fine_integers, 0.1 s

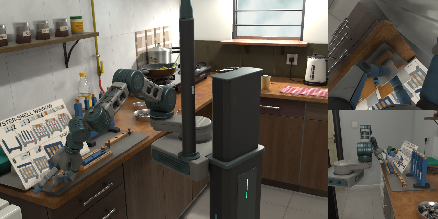R 240 574 874, 47 17 -87, 82 29 50, 14, tips 0 0 152, 126 0 136, 0 33 157, -127 0 135. Base. Camera -1015 1099 1548, 73 -62 -30, -66 -75 -4
23969,57408,87441,16009,22681,6078,1395,0,-27,15175,12620,0,13555,0,3268,15743,-12662,0,13533,0,0,0

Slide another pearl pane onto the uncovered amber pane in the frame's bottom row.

23954,57420,87448,16005,22682,6077,394,0,573,14775,12570,0,13607,0,2768,15843,-12663,0,13529,1,1,5
